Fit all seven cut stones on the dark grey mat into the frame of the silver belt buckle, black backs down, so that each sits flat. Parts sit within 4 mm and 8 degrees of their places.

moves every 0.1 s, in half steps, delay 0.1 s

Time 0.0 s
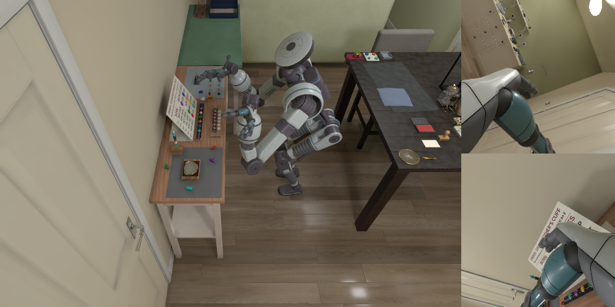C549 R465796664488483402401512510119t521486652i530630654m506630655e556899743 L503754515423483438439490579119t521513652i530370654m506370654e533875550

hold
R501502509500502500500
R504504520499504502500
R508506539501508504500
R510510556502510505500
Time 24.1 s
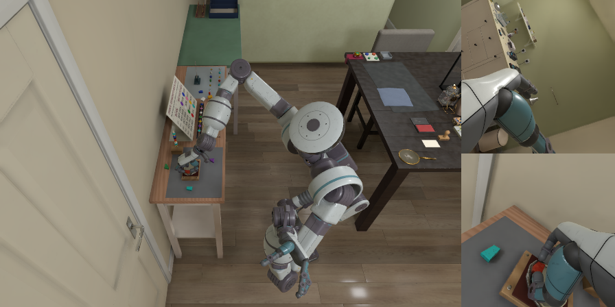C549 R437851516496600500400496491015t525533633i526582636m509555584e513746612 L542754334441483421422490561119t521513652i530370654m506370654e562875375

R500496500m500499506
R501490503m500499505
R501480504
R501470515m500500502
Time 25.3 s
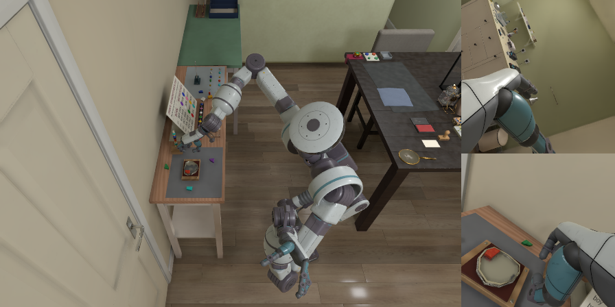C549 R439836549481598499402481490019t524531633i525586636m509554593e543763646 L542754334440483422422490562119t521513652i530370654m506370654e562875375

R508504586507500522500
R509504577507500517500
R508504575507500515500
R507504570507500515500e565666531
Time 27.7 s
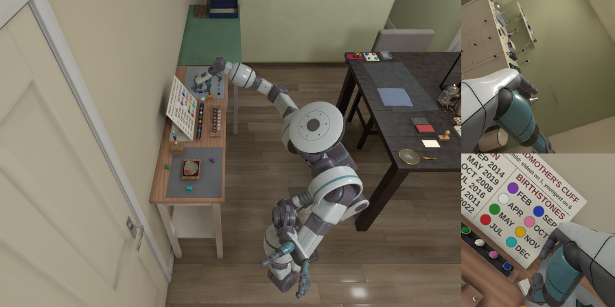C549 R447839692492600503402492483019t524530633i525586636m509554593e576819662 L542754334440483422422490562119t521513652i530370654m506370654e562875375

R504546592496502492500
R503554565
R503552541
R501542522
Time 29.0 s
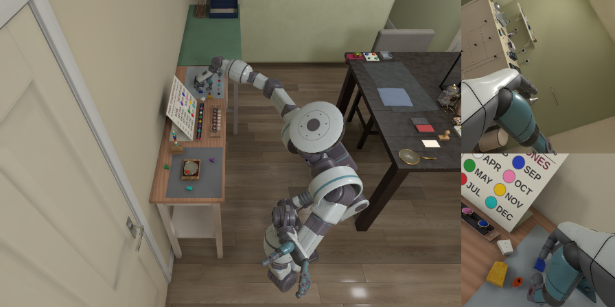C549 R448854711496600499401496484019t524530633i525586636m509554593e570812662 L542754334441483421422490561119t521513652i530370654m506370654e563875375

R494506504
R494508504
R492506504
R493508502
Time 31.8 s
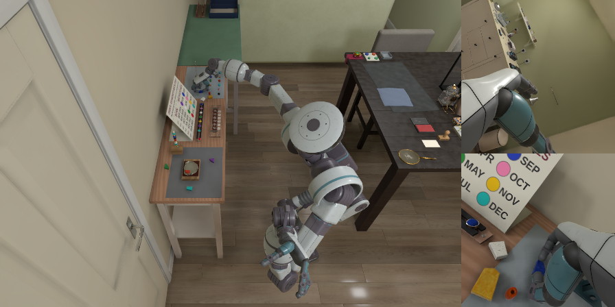C549 R442857712496600499401496484014t524533633i526580635m509554592e564805661 L542754334441483421422490561119t521513652i530370654m506370654e563875375

Rm500500496
Rt500508497i501491497m500500496
Rm500500496
Rm500500496
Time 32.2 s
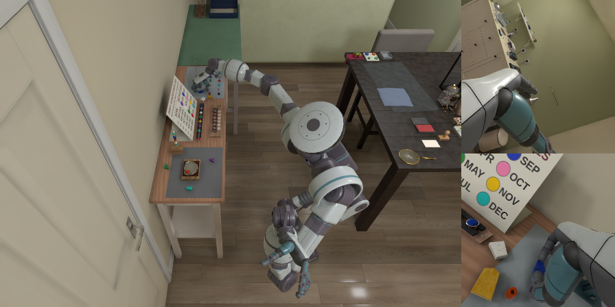C549 R442857712496600499401496484013t525534633i526580635m509554586e564805661 L542754334441483421422490561119t521513652i530370654m506370654e563875375

hold
R501494498m500500496
R501482498
R502464488m500501497
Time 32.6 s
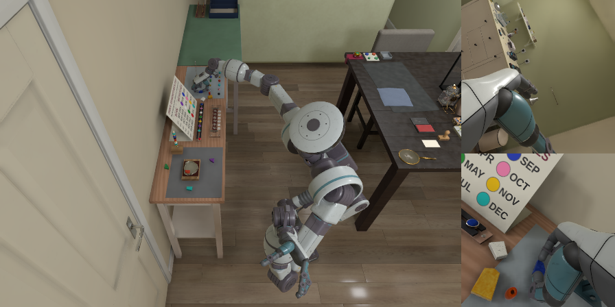C549 R442857712496600499401496484013t524534633i526580636m509554582e565806661 L542754334441483421422490561119t521513652i530370654m506370654e563875375

R502448475
R506438453
R511434432503502503500i502491496m500501499
R515442408506504506500
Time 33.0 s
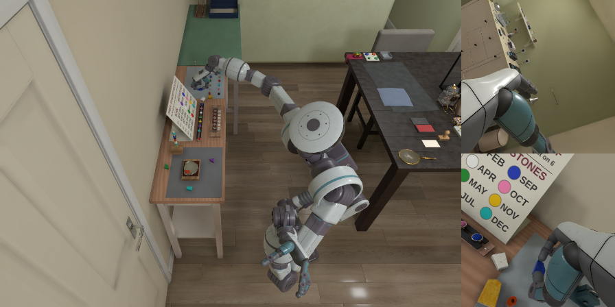C549 R443845705496600500401496484013t524534633i526580636m509555580e570813661 L542754334441483421422490561119t521513652i530370654m506370654e563875375

R519456390511504512500e562584498
R520472376515504518500e568588494
R521486366517504523500e570590488
R519496360518504527500e567586483
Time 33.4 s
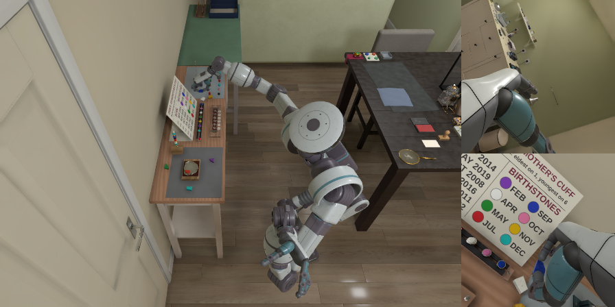C549 R447837682486598510402487487013t524534633i526580636m509556579e583831660 L542754334441483421422490561119t521513652i530370654m506370654e562875375

R517502360515504529500
R515506361512502527500
R512506362507502523500
R507504365500502517500
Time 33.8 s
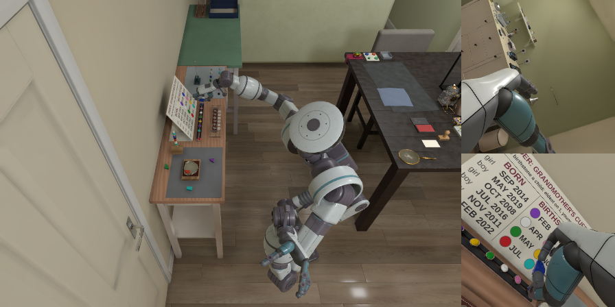C549 R450836654467592522406469488013t524534633i526580636m509556579e593846656 L542754334441483421422490561119t521513652i530370654m506370654e563874375

R504502366494502511500
R502502367489502507500
R499502368488504504500e472494501
R497502368489504502500e464480506
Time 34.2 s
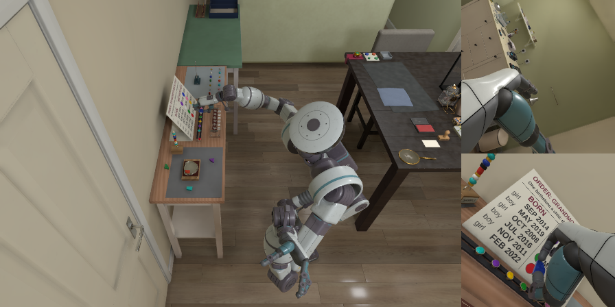C549 R450837627460590520408461492013t524534633i526580636m509556579e591848655 L542754334441483421422490561119t521513652i530370654m506370654e563874375

R496498367489502502500e452470509
R493500368487502500500e441456511
R489498369485502495500e425426516
R488498383486502491500e421400519
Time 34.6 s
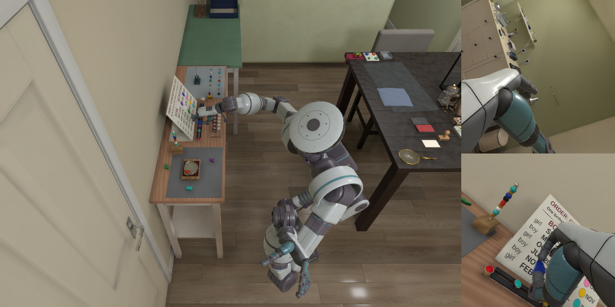C549 R449837599460591514408460498013t524534633i526580636m509556579e578838657 L542754334441483421422490561119t521513652i530370654m506370654e563874375

R488498407488502487500
R490498425488502485500
R490496433490502486500
R491498442492502487500
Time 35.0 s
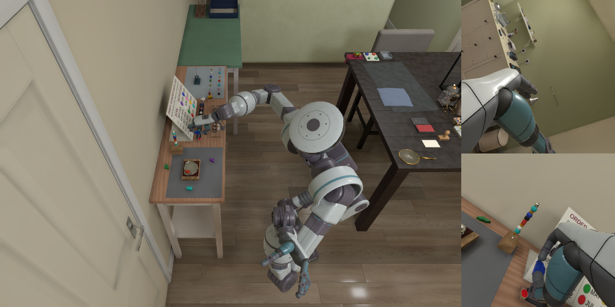C549 R447837579469595507405469503013t524534633i526580636m509556579e564810660 L542754334441483421422490561119t521513652i530370654m506370654e562874375

R491498452494502487500
R492498457496502488500e457358477
R490498456495500490500e457392470
R491500454495500490500
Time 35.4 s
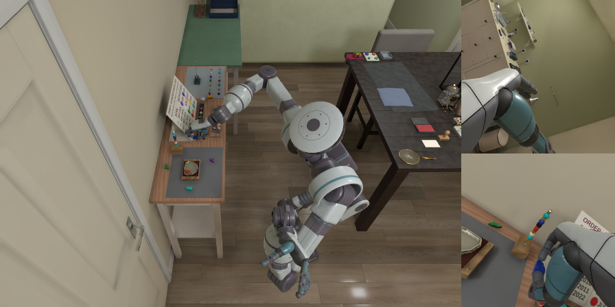C549 R446837569477597504403477506013t524534633i526580636m509556579e554779656 L542754334441483421422490561119t521513652i530370654m506370654e562875375

R491498454496500488500
R488500438496502486500
R483504420495502483500
R479508408496502482500
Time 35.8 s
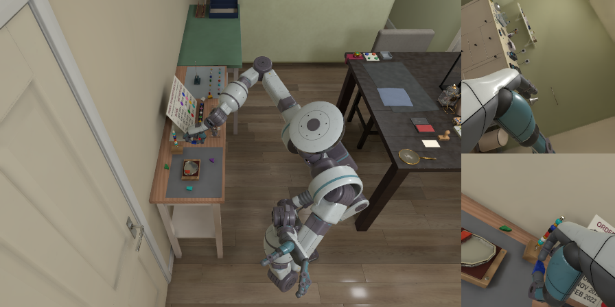C549 R444837557486599502401486507013t524534633i526580636m509556579e542758644 L542754334441483421422490561119t521513652i530370654m506370654e563874375

R478516405497504484500t502508497i501491496
R479522408500504489500
R484528425
R488530443
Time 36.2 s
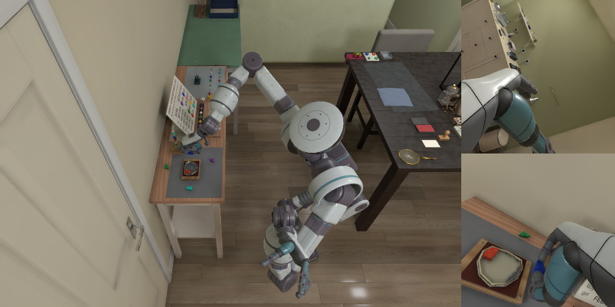C549 R440841538497600501401497510014t525534634i526580636m509556579e525745625 L542754334441483421422490561119t521513652i530370654m506370654e563874375

R494530468
R496524486
R499512497
R500504500
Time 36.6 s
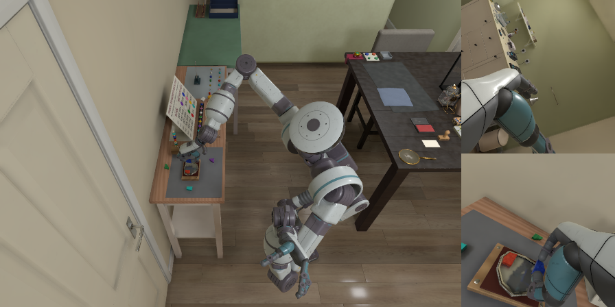C549 R438847531497600501401497510014t526534634i526580636m509556579e520745620 L542754334441483421422490561119t521513652i530370654m506370654e563875375

hold
hold
hold
R500502500
R500504500
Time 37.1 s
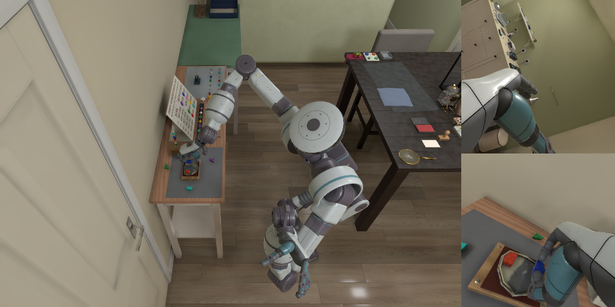C549 R438847531496600501401496510014t526534634i526580636m509556579e520745620 L542754334441483421422490561119t521513652i530370654m506370654e563875375

R500506500498500499500
R500506500
R499508502
R500510500
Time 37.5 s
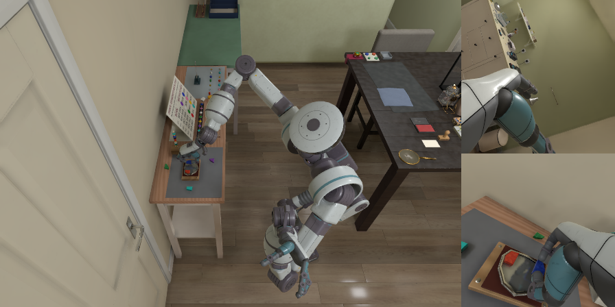C549 R438848531497600500401497510014t526534634i526580636m509556579e520746620 L542754334441483421422490561119t521513652i530370654m506370654e563875375

R500510500
R500510500
R500508500
R499508502t499508497
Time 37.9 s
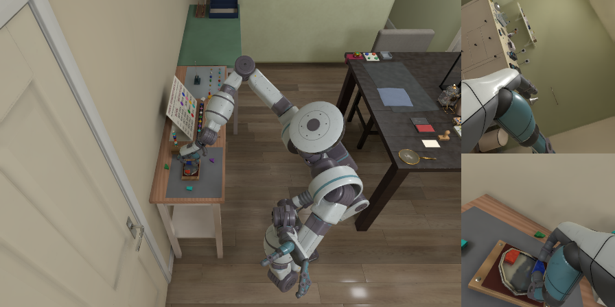C549 R438850532497600500401497510014t526534634i526580636m509556579e519747620 L542754334441483421422490561119t521513652i530370654m506370654e563875375

R499506504
R496504505
R496500505
hold
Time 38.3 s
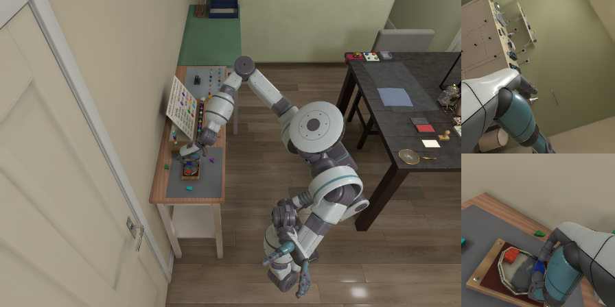C549 R438851532497600500401497510014t525534634i526580636m509556579e519747620 L542754334441483421422490561119t521513652i530370654m506370654e563875375

hold
hold
Rt500506498i501494497
Rt500502499i500498499
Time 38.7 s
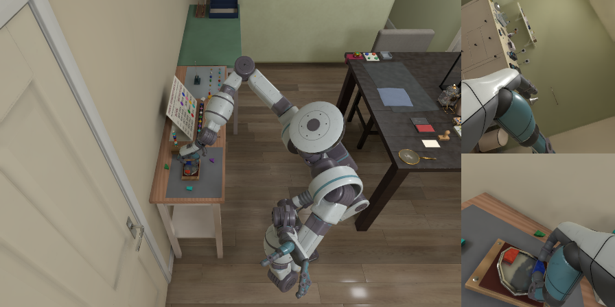C549 R438851532497600500401497510014t525534634i526580636m509556579e519747620 L542754334441483421422490561119t521513652i530370654m506370654e563875375

Rt500499500i500501500
hold
Rt500498500i500502500
Ri500503500m500499505
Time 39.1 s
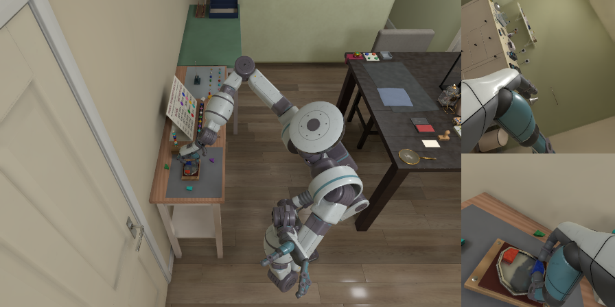C549 R438851533497600500401497510015t525533634i526581636m509556579e519747621 L542754334441483421422490561119t521513652i530370654m506370654e563875375

Rt499500500m500498508
Rm500498509
Rm500500507
R500498500m500501505
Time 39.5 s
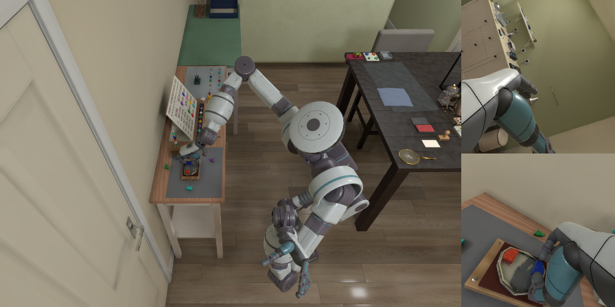C549 R438851532497600500401497510016t524532634i526584636m509553589e519747621 L542754334441483421422490561119t521513652i530370654m506370654e563875375

R500492500m500501504
R498482499
R492472499500496500500
R477460498502488501500
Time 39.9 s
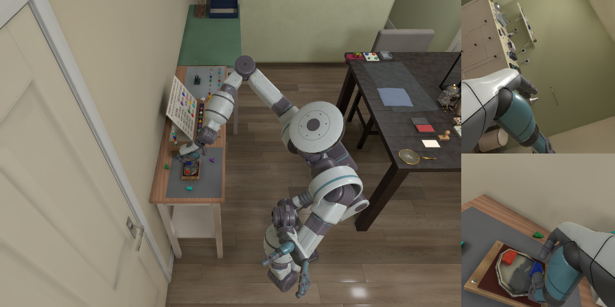C549 R437848532497600500400497509016t524533634i526584636m509554593e520746621 L542754334441483421422490561119t521513652i530370654m506370654e563875375

R460456499504480501500i500499499
R442462497504470501500t501501500i500499500
R430476495506460502500t500501500
R425492495511454504500
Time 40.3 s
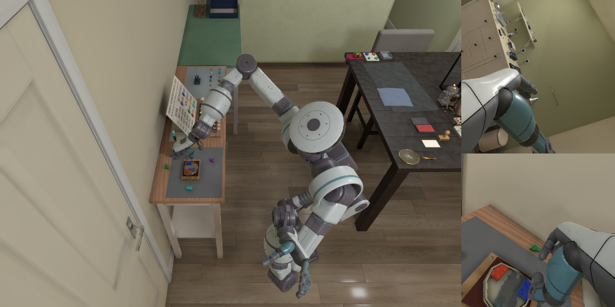C549 R426840532496600502401496488015t524533634i526583635m509554593e521744620 L542754334441483421422490561119t521513652i530370654m506370654e563875375

R428508494516454508500
R436526495518458508500
R447540494517464506500
R459550496512472502500
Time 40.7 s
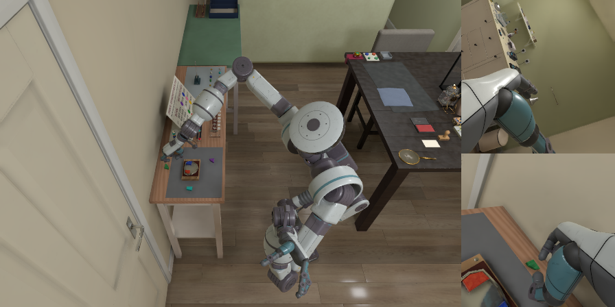C549 R413844531490599512409496458015t524533634i526583636m509554593e514745613 L542754334441483421422490561119t521513652i530370654m506370654e563875375

R471552498504480499500
R485544501
R495530502
R500514500
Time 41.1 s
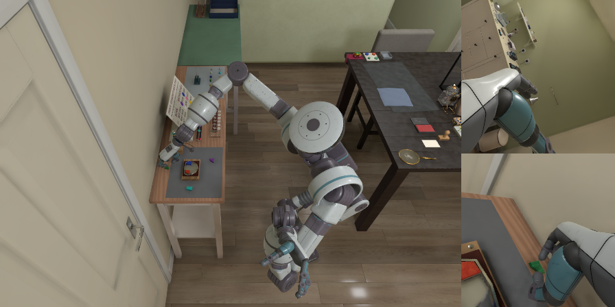C549 R408853531489598513413497450015t524533634i526583636m509554593e510749610 L542754334441483421422490561119t521513652i530370654m506370654e563875375

hold
hold
hold
R499488502t500499500i499501500
R499476502
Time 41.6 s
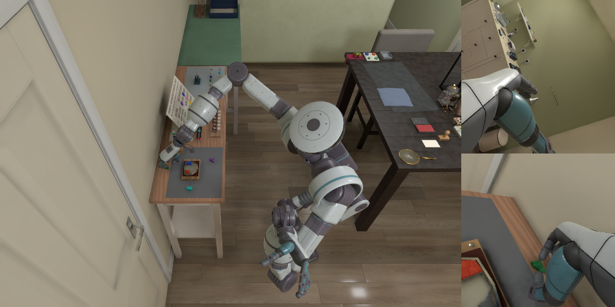C549 R408854531489598513413497450015t524533634i526583636m509554593e510749610 L542754334441483421422490561119t521513652i530370654m506370654e563875375

R502458501i500501500
R504444501498500499500
R507424505492500497500e529488527
R511412512487500494500e535496540
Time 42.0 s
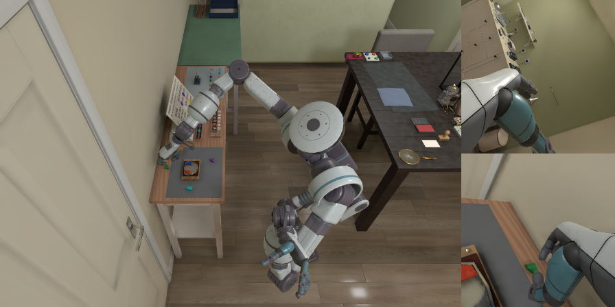C549 R409844531489599512413496450016t524532634i526584636m509554593e514746613 L542754334441483421422490561119t521513652i530370654m506370654e563875375

R520404522482500490500
R529402527481498489500
R545428535486498491500
R554458538492500493500
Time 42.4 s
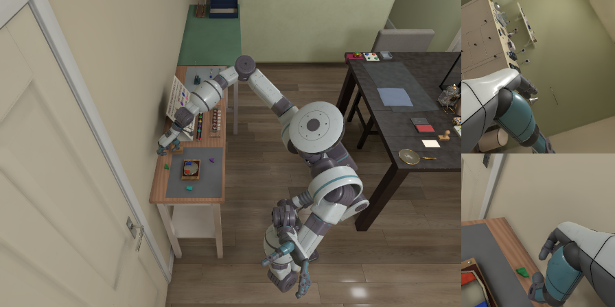C549 R414824535495600500413495450016t524532634i526584636m509554593e524747625 L542754334440483422422490562119t521513652i530370654m506370654e563875375

R554484538
R548496532
R536502523
R523502514
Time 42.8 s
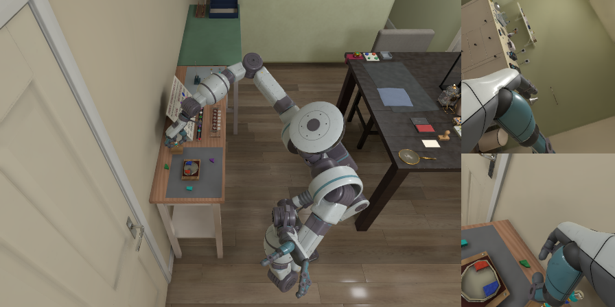C549 R425821542496600498413496451016t524532634i526584636m509554593e533751635 L542754334440483422422490562119t521513652i530370654m506370654e563875375

R510502508
hold
hold
hold
R491504495t500502500i500499500
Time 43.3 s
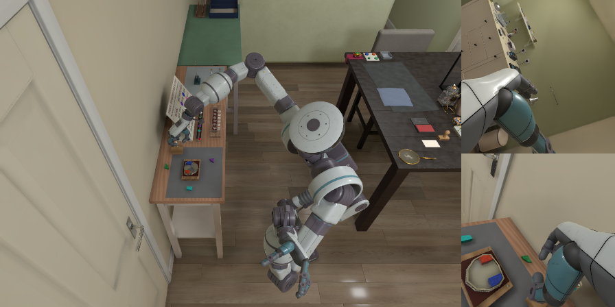C549 R427821544497600498413496451016t524532634i526584636m509554593e534752636 L542754334441483421422490561119t521513652i530370654m506370654e562875375

R482512490
R474528483503500503500
R471542479509500505500
R471550475518500510500
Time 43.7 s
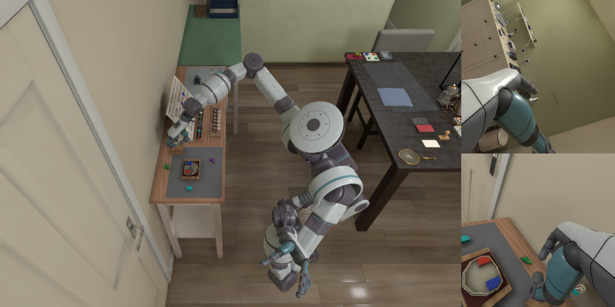C549 R423825541496600500413496450014t524534634i526583636m509554593e529749631 L542754334441483421422490561119t521513652i530370654m506370654e562875375

R475554474525500513500
R478552478519500511500
R481550483
R486540493
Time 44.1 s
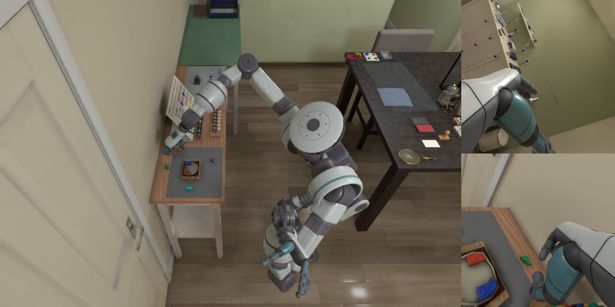C549 R417836537489599513413497450014t524534634i526583636m509554593e521745620 L542754334441483421422490561119t521513652i530370654m506370654e562874375

R494528498
R498512499499500502500
hold
hold
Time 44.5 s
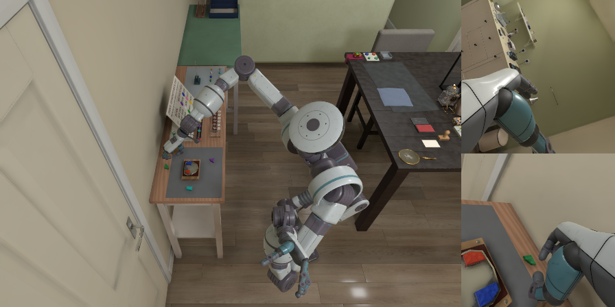C549 R416841536489599513413497450014t524534634i526583636m509554593e519746620 L542754334441483421422490561119t521513652i530370654m506370654e562875375

hold
R490498492
R480500485
R470514477
